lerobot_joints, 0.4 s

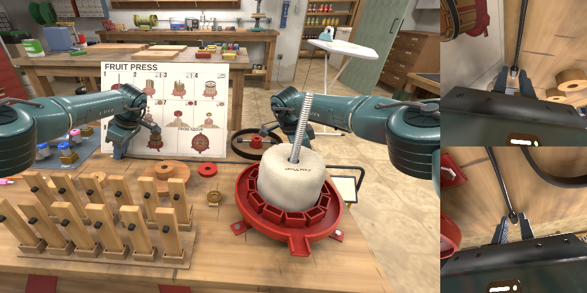R joints 98 9 -121 41 -84 90 -59, 628 -235 21, -1 -42 -91, 100 -4 0, 24. L joints 97 20 -117 40 -92 84 -79, 649 342 23, 6 42 -90, -99 15 1, 24. Torso joints 215. Base. Head 2 33. Camera 118 3 403, 84 3 -55, 3 -100 0
{"right_j1.pos": 98.2, "right_j2.pos": 9.2, "right_j3.pos": -120.7, "right_j4.pos": 40.5, "right_j5.pos": -83.7, "right_j6.pos": 90.1, "right_j7.pos": -59.4, "right_grip.pos": 22, "left_j1.pos": 96.9, "left_j2.pos": 20.0, "left_j3.pos": -117.1, "left_j4.pos": 39.7, "left_j5.pos": -91.7, "left_j6.pos": 84.0, "left_j7.pos": -79.3, "left_grip.pos": 22, "t1.pos": 215.2, "forward.pos": 0.0, "left.pos": 0.0, "turn_left.pos": 0.0, "pan.pos": 2.0, "tilt.pos": 33.3}

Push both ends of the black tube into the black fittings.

{"right_j1.pos": 97.4, "right_j2.pos": 8.9, "right_j3.pos": -120.8, "right_j4.pos": 39.8, "right_j5.pos": -83.9, "right_j6.pos": 89.6, "right_j7.pos": -59.5, "right_grip.pos": 22, "left_j1.pos": 96.1, "left_j2.pos": 19.7, "left_j3.pos": -117.1, "left_j4.pos": 38.9, "left_j5.pos": -91.7, "left_j6.pos": 83.4, "left_j7.pos": -79.5, "left_grip.pos": 22, "t1.pos": 215.1, "forward.pos": -0.1, "left.pos": 0.1, "turn_left.pos": 0.0, "pan.pos": 2.0, "tilt.pos": 33.3}
